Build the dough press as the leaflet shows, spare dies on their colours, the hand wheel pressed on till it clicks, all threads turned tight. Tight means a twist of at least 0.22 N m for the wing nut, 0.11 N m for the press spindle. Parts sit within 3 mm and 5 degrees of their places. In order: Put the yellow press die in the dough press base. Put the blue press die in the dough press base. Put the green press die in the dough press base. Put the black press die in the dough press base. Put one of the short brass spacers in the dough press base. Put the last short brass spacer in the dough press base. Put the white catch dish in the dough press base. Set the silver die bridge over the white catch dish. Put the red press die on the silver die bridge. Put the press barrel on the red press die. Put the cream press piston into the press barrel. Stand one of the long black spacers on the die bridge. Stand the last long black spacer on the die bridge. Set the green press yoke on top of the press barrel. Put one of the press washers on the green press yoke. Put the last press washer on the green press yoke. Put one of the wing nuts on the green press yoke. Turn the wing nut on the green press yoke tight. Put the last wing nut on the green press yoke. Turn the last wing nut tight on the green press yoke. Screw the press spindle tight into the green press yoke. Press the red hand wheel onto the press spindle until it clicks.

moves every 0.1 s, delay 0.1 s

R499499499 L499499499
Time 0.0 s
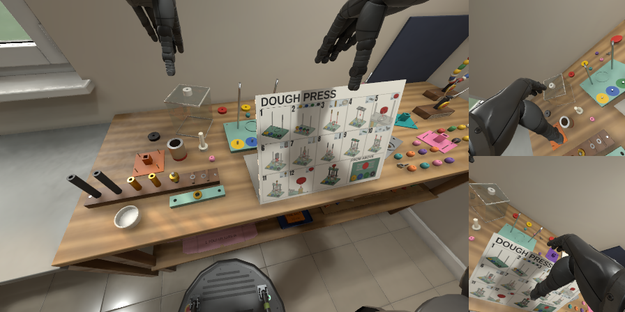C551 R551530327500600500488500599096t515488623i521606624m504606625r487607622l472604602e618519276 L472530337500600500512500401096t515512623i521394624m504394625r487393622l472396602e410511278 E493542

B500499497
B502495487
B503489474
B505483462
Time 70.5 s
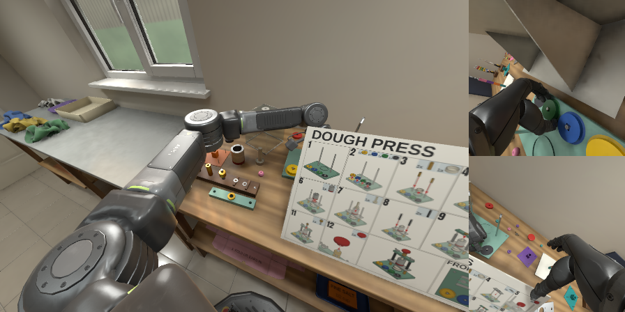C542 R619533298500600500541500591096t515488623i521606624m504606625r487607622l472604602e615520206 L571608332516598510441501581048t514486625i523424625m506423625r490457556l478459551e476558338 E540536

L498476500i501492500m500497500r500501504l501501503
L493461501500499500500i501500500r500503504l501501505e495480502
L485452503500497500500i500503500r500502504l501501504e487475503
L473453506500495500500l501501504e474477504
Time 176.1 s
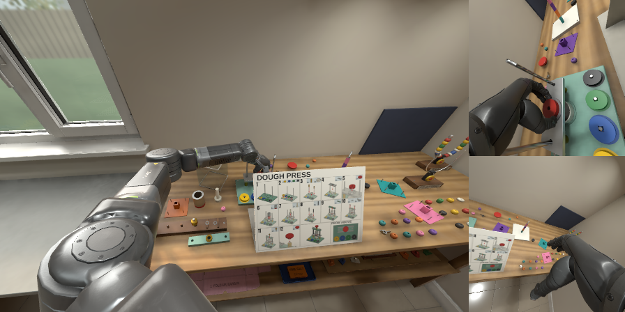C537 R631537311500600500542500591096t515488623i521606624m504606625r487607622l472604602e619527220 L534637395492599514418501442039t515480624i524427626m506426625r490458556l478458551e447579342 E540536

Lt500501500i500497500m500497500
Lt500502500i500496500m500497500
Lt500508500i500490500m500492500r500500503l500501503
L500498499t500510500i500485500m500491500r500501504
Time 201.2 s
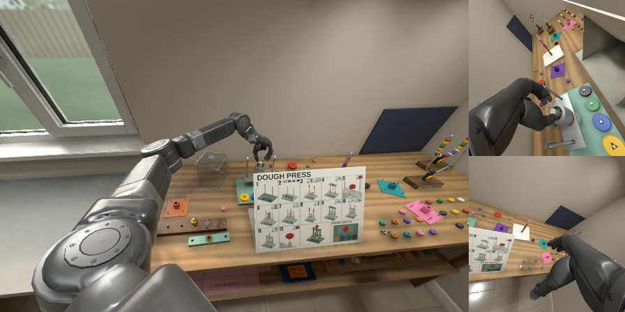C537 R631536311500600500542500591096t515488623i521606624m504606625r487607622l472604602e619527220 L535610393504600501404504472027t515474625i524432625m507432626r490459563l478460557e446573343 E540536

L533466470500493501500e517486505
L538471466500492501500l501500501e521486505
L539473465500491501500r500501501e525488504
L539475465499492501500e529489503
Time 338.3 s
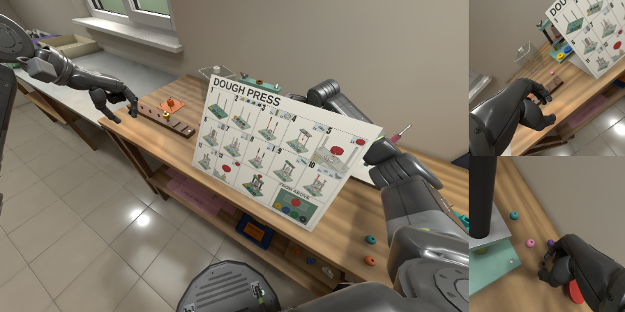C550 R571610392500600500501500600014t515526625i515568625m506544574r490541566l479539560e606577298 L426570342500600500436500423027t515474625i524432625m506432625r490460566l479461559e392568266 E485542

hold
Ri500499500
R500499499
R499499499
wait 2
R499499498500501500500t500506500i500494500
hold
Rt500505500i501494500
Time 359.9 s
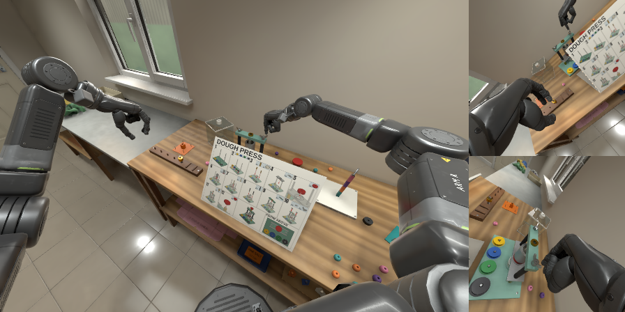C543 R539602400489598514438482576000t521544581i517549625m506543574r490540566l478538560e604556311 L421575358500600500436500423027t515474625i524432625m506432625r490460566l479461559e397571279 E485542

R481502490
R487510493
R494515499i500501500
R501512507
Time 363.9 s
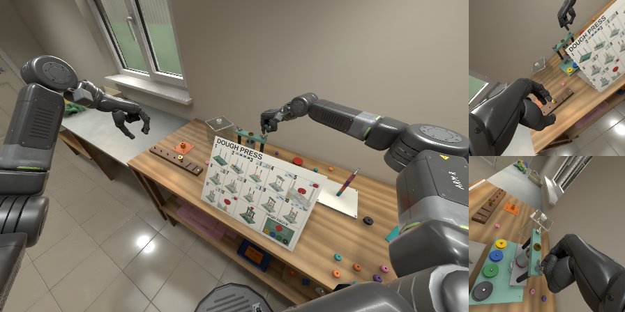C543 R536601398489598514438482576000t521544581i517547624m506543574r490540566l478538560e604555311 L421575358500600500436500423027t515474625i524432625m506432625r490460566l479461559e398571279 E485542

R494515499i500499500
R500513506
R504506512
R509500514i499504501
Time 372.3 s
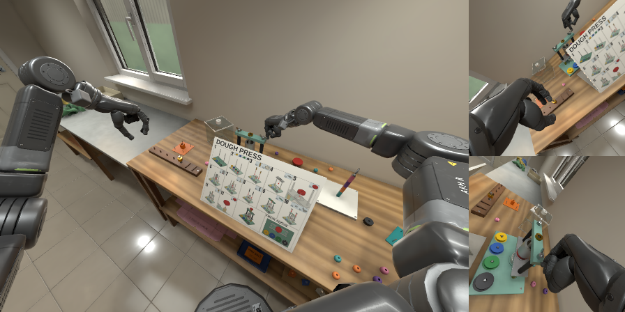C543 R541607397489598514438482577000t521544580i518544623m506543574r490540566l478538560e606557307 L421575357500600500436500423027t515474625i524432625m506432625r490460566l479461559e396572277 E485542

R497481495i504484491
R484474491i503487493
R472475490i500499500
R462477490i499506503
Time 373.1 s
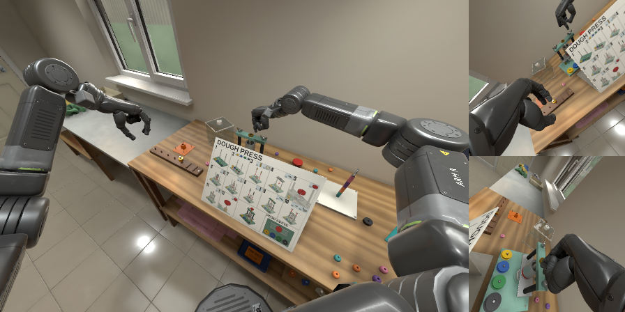C543 R525594393489598514438482576000t521543581i518544623m506543574r490540566l478538560e602552312 L421576358500600500436500423027t515474625i524432625m506432625r490460566l479461559e398571279 E485542

Ri500502501
Ri499502501
Ri499502501
hold
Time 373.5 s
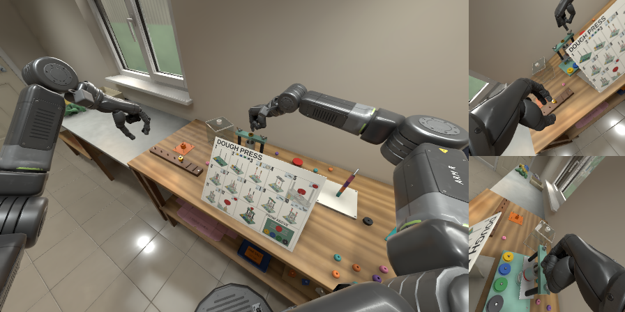C543 R523592392489598514438482576000t521544581i517546624m506543574r490540566l478538560e600551313 L421575358500600500436500423027t515474625i524432625m506432625r490460566l479461559e397571279 E485542

B503503505
B512511519
B523520537
B530527549
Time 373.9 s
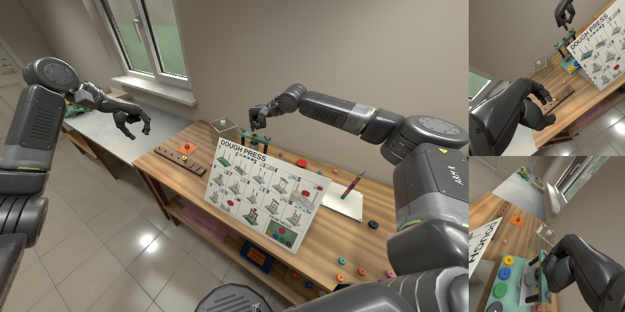C542 R522592393488598514438481576000t521544581i517546624m506543574r490540566l478538560e600551313 L421574359499600501436500423027t515474625i524432625m506432625r490460566l479461559e397571281 E485542

B531527549
R496500502 B524521536
B512510518
hold
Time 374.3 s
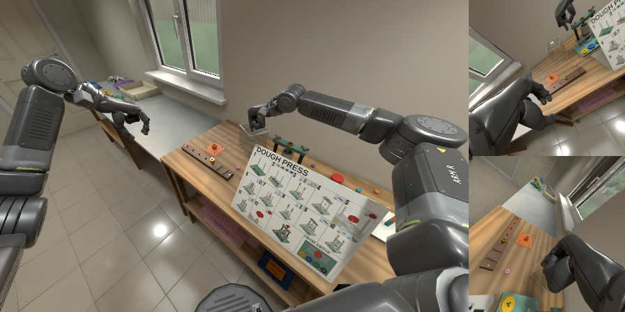C543 R523593392490599513437484576000t521544581i517546624m506543574r490540566l478538560e605551310 L422577358501600499436500423027t515474625i524432625m506432625r490460566l479461559e402571276 E485542

hold
hold
hold
hold
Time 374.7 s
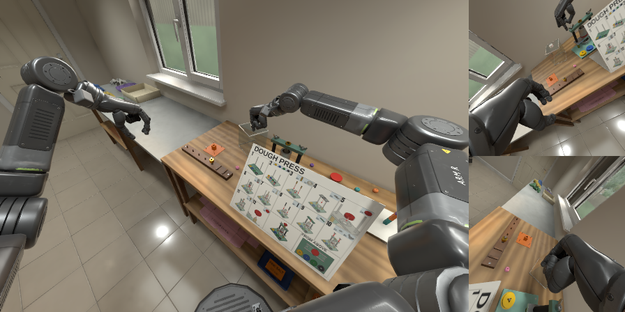C542 R523592392488598514438481576000t521544581i517546624m506543574r490540566l478538560e599551314 L421574358499600501436500423027t515474625i524432625m506432625r490460566l479461559e395572280 E485542

hold
hold
hold
hold
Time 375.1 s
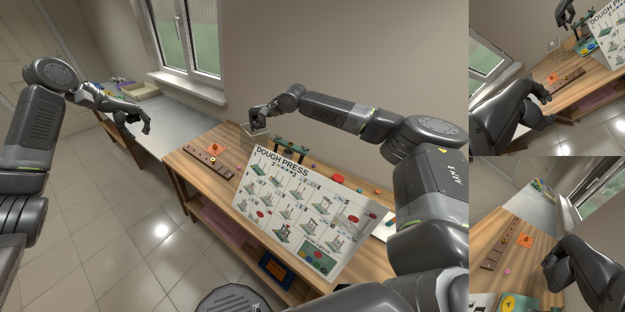C543 R523593392489598514438483576000t521544581i517546624m506543574r490540566l478538560e601551313 L422576358500600500436500423027t515474625i524432625m506432625r490460566l479461559e398571278 E485542

hold
Ri500502501
Rt500500506i499509502m500500503
Rt498493527i499526505m499504520
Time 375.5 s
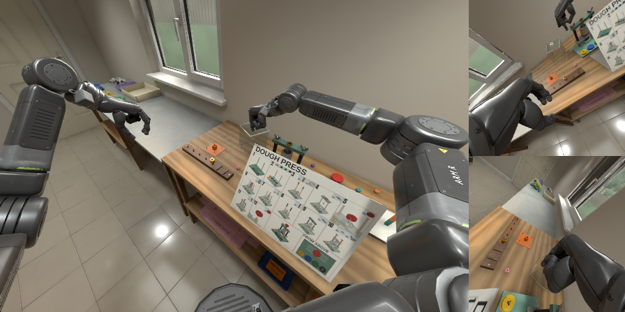C543 R523592392489598514438482576000t521544581i517548625m506543574r490540566l478538560e600551314 L421575358500600500436500423027t515474625i524432625m506432625r490460566l479461559e397571279 E485542

Rt496470541i502540503m498519540l500501500
Rt495452534i504543499m499549544l501501500
Rt497456516i506533495m501551528
Rt498472501i505521495m502542509
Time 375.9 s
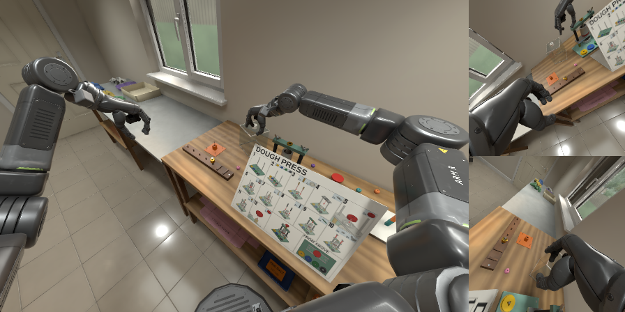C543 R523592392489598514438482576061t516508624i519592628m504576622r490540566l478539560e600551313 L421575358500600500436500423027t515474625i524432625m506432625r490460566l479461559e397571279 E485542

Rt499487498m501521501
hold
hold
Rt500499500
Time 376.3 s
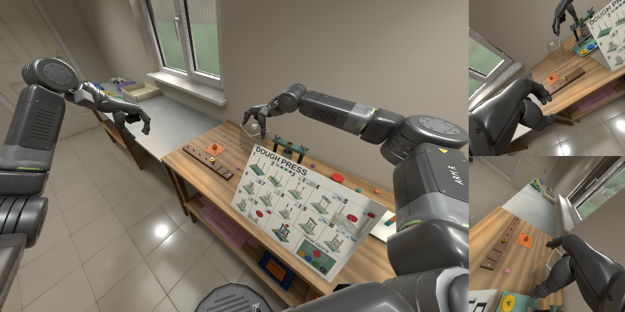C543 R523592392489598514438482576096t515488623i523602626m506607626r490540566l478539560e600551313 L421575358500600500436500423027t515474625i524432625m506432625r490460566l479461559e397571279 E485542

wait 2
R491505500499502500500t500501501i501501500m500499500
R482513501498505499500t500506502i501496500m500493500
R470523503497509498500t500511502i500491500m500488500
R462529504497511498500t500515501i500490500m500489500
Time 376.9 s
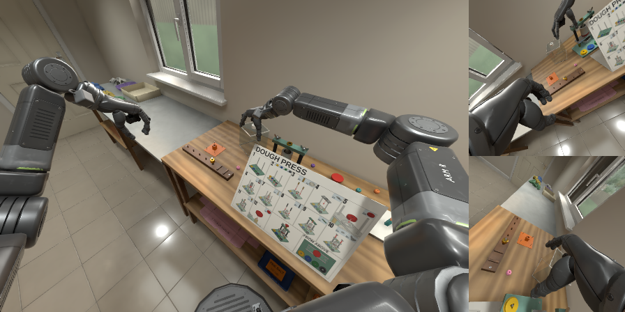C543 R518596393490599512441484579094t515491624i524599626m506602626r490540566l478539560e597552315 L421575358500600500436500423027t515474625i524432625m506432625r490460566l479461559e397571279 E485542

R457533505497512498500i500491500m500489500
R456535505497513498500t500508499i500490499m500488499
R456534505497513498500t500509500i500491500m500488500e448511517
R456534505496513498500t500511500i500490500m500488500
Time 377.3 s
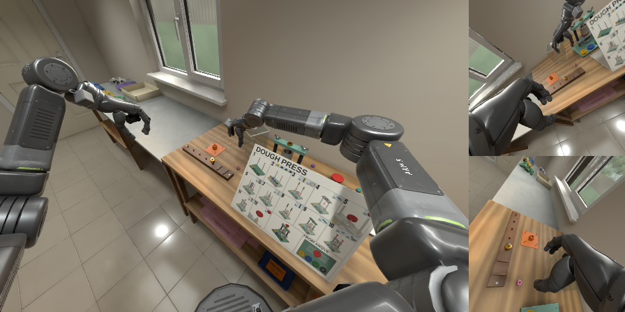C543 R502610395495600508455490589064t515506624i524585625m506586625r490540566l478539560e582556323 L422575358500600500436500423027t515474625i524432625m506432625r490460566l479461559e398571279 E485542

R455534506496513499500t500511500i500488500m500488500
R456535505496514498500t500509500i500495500m500495500
R457534505497513498500t500502500i500495500m500495500
R461531505497512498500t500503500
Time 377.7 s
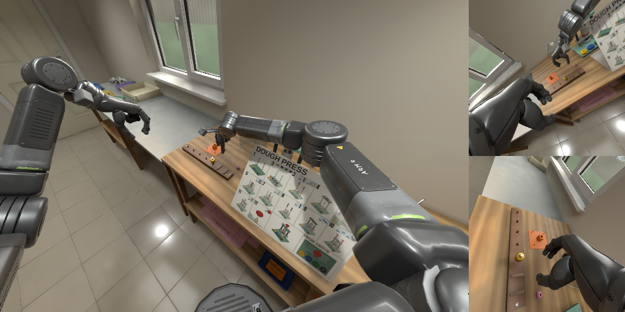C543 R484624398499600503472497596041t515518625i524575626m506575625r490540566l478539560e559562327 L422575358500600500436500423027t515474625i524432625m506432625r490460566l479461559e398571279 E485542

R472526503498509499500t500501500m500499500
R484520501499505500500t500507499i500496499m500497499r500500499l500500498
R494511500500502500500t500501500i500499500m500499500r500501500l500500499
Rt500501500i500501500r500500501
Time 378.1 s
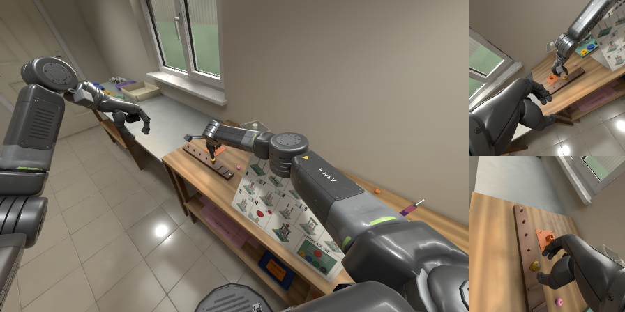C543 R474635399500600499483500598034t515522624i524570625m506571625r490540566l478539559e538569324 L422575358500600500436500423027t515474625i524432625m506432625r490460566l479461559e398571279 E485542

Rm500501500r500500501l501500501
hold
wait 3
R502498500
hold
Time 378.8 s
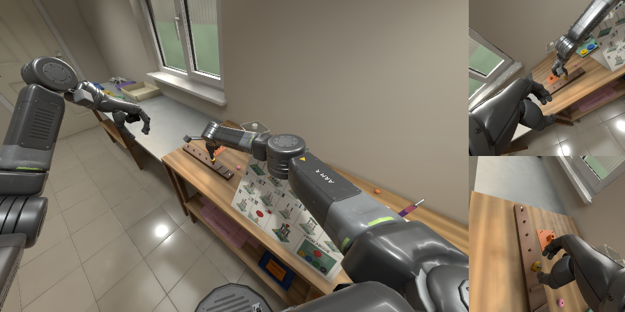C543 R473635399500600500483500599035t515522625i524572626m506572625r490540567l479539560e536570323 L422575358500600500436500423027t515474625i524432625m506432625r490460566l479461559e398571279 E485542

R502498499
hold
hold
hold
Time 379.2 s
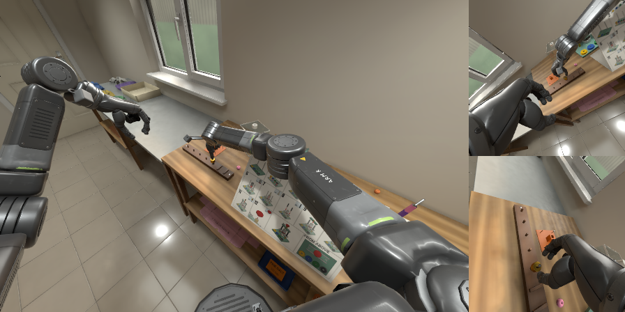C543 R474635399500600500483500599035t515522625i524572626m506572625r490540567l479539560e536570323 L422575358500600500436500423027t515474625i524432625m506432625r490460566l479461559e398571279 E485542

R501507499
R502515499
R502519498500501500500
R501516499
R501514499
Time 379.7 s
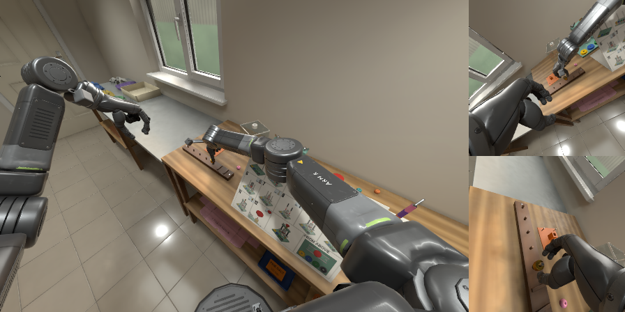C543 R474640399500600500483500599035t515522625i524572626m506572625r490540567l479539560e535572322 L422575358500600500436500423027t515474625i524432625m506432625r490460566l479461559e398571279 E485542

R501513498
R501507498
R501502498
hold
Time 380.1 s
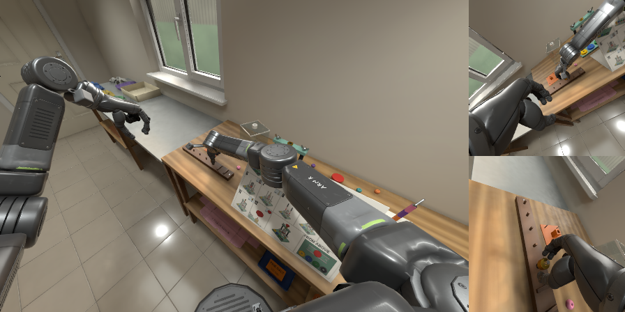C543 R474645399500600500484500599035t515522625i524572626m506572625r490540567l479539560e532576321 L422575358500600500436500423027t515474625i524432625m506432625r490460566l479461559e398571279 E485542

hold
Rt500506500i500495500m500496501
hold
R501499499501501500500t500505500i500495500m500495500
Rt500505500i500494500m501494500
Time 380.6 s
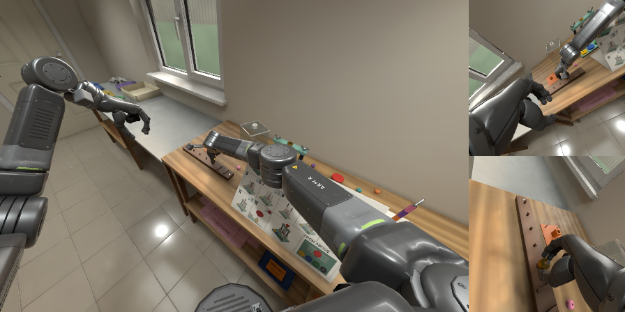C543 R474645399500600500484500599026t515527625i524568626m506568626r490540567l479539560e532576321 L422575358500600500436500423027t515474625i524432625m506432625r490460566l479461559e398571279 E485542

Rt500504500i500495500m501494500
Rt500502500i500494500m500494500
Rt500504499i500497499m500498499r500500499
Rt501513496i499495498m499496497r500500497l500500498
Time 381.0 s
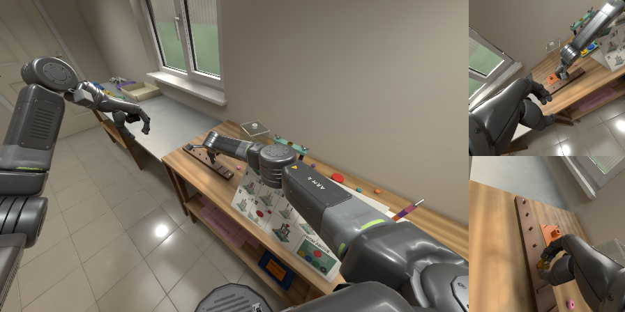C543 R474645400500600501485499599021t515527625i524563626m506563626r490540567l479539560e532576321 L422575358500600500436500423027t515474625i524432625m506432625r490460566l479461559e398571279 E485542

Rt502521493i499492497m499493496
Rt502521493i498490497m499491496r500500497l501500497
Rr500500497
Rm500490496r500500497l501501497
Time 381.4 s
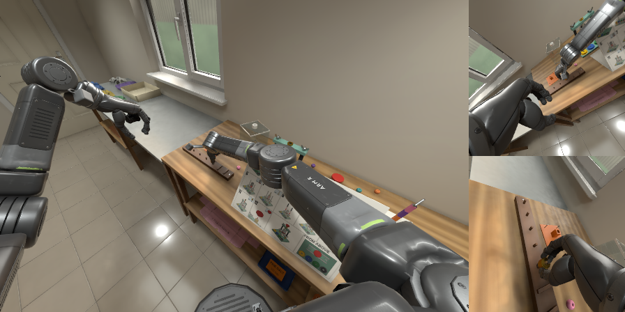C543 R474646400500600501484499599018t515531624i524564626m505563625r490540563l479539557e532576321 L422575358500600500436500423027t515474625i524432625m506432625r490460566l479461559e398571279 E485542

Ri498489496r500500497
Rr500500497l500500498
Rr500501497l500500498
R502492498
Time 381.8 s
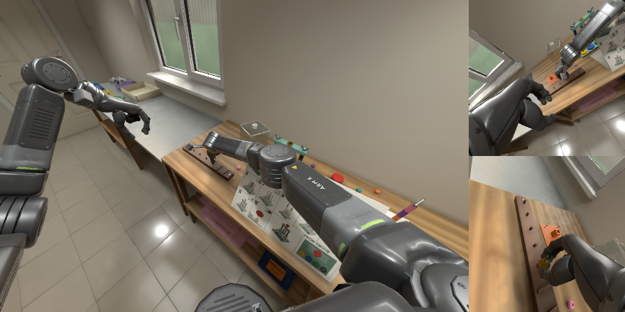C543 R474646400500600501484499599018t515530624i524563625m506563625r490540560l479540554e532576321 L422575358500600500436500423027t515474625i524432625m506432625r490460566l479461559e398571279 E485542

R502480498500499500500r500501498l500501498e508487505
R512470498500497501500e525480512
R528465497500495501500
R544465495499493500500m500491497r499501499l500501499
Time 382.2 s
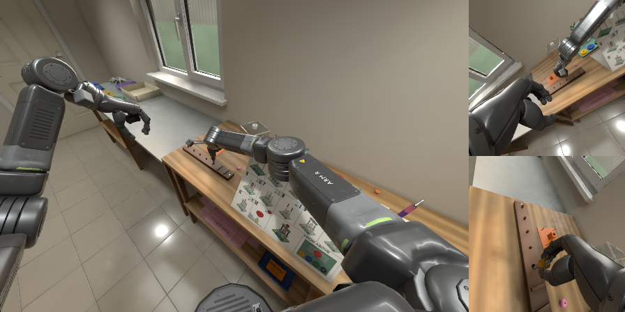C543 R476638399500600501482499598018t515530624i524563625m506563625r490541557l479541552e537572323 L422575358500600500436500423027t515474625i524432625m506432625r490460566l479461559e398571279 E485542

R551465494499492500500
R554466493500491500500e563480502
R553468493500491500500r500501499e559481496
R553468493499491500500e556482491
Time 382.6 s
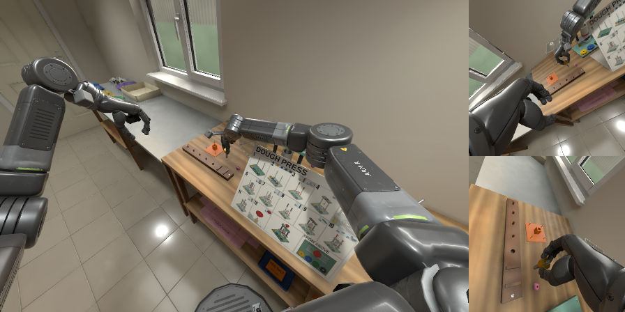C543 R496625397500600501471499596018t515530624i524563625m506563625r490542557l478542551e562563326 L422575358500600500436500423027t515474625i524432625m506432625r490460566l479461559e397571279 E485542

R552468493499492501500e550485489
R552467494500492500500e548486485
R553466494500491500500e545486483
R553467493500491500500
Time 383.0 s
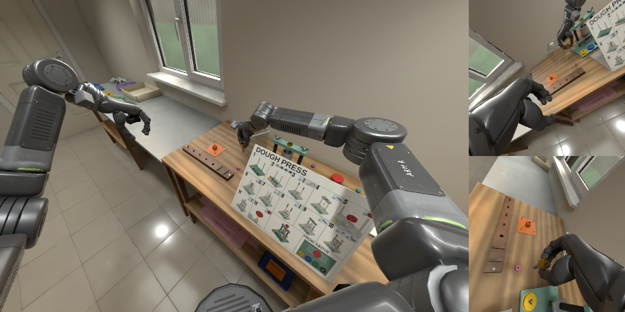C543 R516613395500600501460499592018t515530624i524563625m506563625r490542556l478542551e584557322 L421576358500600500436500423027t515474625i524432625m506432625r490460566l479461559e397572279 E485542

R553468493499491500500
R552468493499491500500
R551468494500492500500
R551468493500492500500
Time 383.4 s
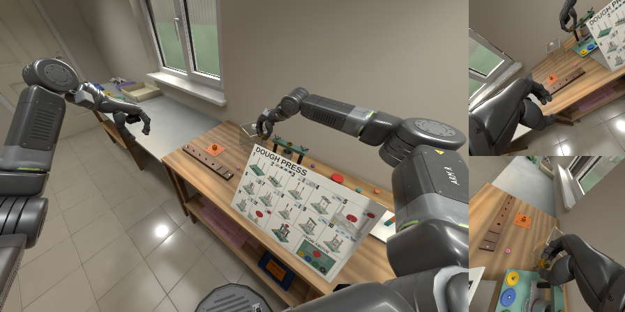C543 R538601393499600500449500586018t515530624i524563625m506563625r490542556l478542551e600553313 L421575358500600500436500423027t515474625i524432625m506432625r490460566l479461559e397572279 E485542

R551467493500491500500
R551473493500491500500
R549485494500492500500
R539500495500494500500
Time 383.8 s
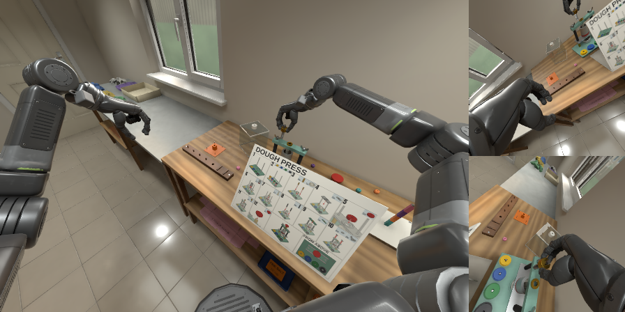C543 R558590390499600501439499580018t515530624i524563625m506563625r490542556l478542551e611551305 L421575358500600500436500423027t515474625i524432625m506432625r490460566l479461559e397572279 E485542

R521515497e507503494
R506517498500498499500
R499509498
hold
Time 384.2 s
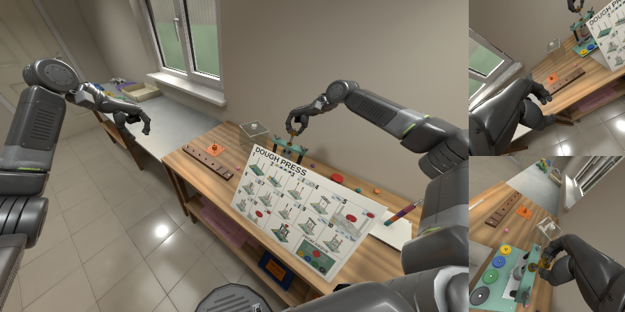C543 R566595390499600500436499576018t515530624i524563625m506563625r490542556l478542551e614553301 L421576358500600500436500423027t515474625i524432625m506432625r490460566l479461559e397572279 E485542

hold
hold
hold
hold
